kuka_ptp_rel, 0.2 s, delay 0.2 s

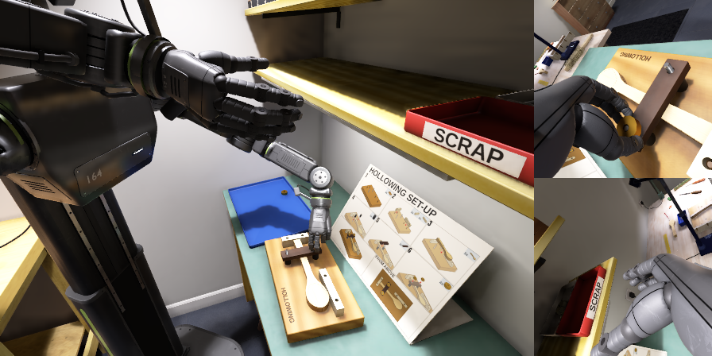R joints 143 40 -120 134 -133 69 22, 515 -80 646, 74 65 -16, 59 -75 -30, 81, tips 13 -10 103, 18 89 104, 3 90 105, -11 90 102, -24 88 86. L joints 33 41 -49 65 93 -62 -84, 492 253 100, 0 0 -100, -13 99 0, 24, tips 15 -21 105, 21 -57 105, 5 -58 106, -8 -35 48, -18 -35 44. Torso joints 920. Base. Camera 619 -371 703, -34 80 -49, 93 35 -8

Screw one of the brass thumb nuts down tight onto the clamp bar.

R: PTP_REL {A1 0.01, A2 0.03, A3 -0.01, A4 -0.15, A5 0.08, A6 -0.13, A7 -0.14}
L: PTP_REL {A1 -7.99, A2 -0.51, A3 6.02, A4 9.03, A5 -28.37, A6 4.54, A7 40.22}
L: GRIP(31.6)
L: SET_thumb({thumb_x 0.0, thumb_y 1.3, thumb_z 0.0})
L: SET_index({index_x 0.0, index_y -1.4, index_z 0.1})
L: SET_middle({middle_x -0.2, middle_y -1.6, middle_z 0.1})
